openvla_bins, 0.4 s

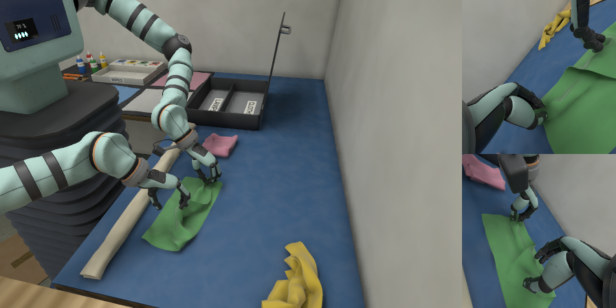R -145 120 647, 3 81 58, 98 -13 13, 39, tips 13 13 104, 18 65 105, 3 65 106. L -70 75 770, 1 82 58, -95 -17 25, 0, tips 14 -37 102, 17 -48 104, 3 -50 104. Base. Camera 527, 0 -81 -58

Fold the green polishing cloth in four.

127 128 125 128 128 128 125 128 128 128 128 128 128 128 128 128 130 118 121 128 129 129 0 128 128 128 128 128 128 128 128 128 128 128 128
